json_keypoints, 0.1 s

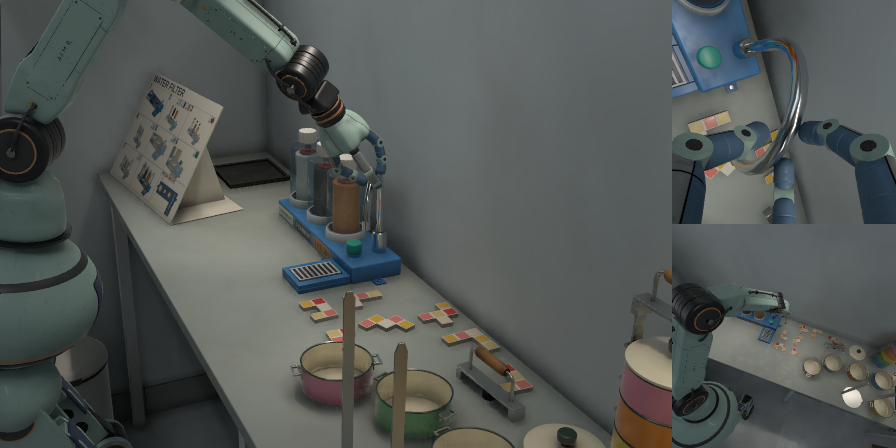R 576 -177 239, 56 1 -83, 62 -67 41, 29, tips 0 -22 146, 19 11 147, -20 11 147. Base. Camera -85 -1532 777, 37 85 -39, 92 -39 1
{"arm": {"points": [509.1, -178.1, 338.4, 560.7, -160.6, 228.7, 591.0, -193.3, 248.7], "thumb": [0.0, -22.5, 146.5], "index": [19.3, 10.9, 146.9], "middle": [-19.7, 11.2, 146.9]}, "base": [0.0, 0.0, 0.000]}

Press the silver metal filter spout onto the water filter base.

{"arm": {"points": [500.2, -173.5, 338.3, 551.5, -153.7, 228.9, 579.3, -190.3, 246.3], "thumb": [0.0, -22.6, 147.2], "index": [19.5, 10.9, 147.0], "middle": [-20.0, 11.3, 147.0]}, "base": [0.0, 0.2, 0.000]}
